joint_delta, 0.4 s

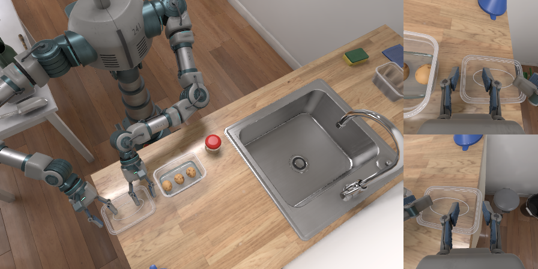R joints 94 76 -109 119 -132 35 59, 538 -323 36, 70 23 -68, 17 -97 -16, 50. L joints 64 -9 -75 83 15 -89 -98, 545 -184 34, 71 -12 -70, 0 -99 16, 50. Torso joints 362. Base. Camera 853 -152 991, -38 25 -89, 52 85 1

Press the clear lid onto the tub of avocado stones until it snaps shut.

R477494501492470488521500 L488503490493491515506500 B500500500
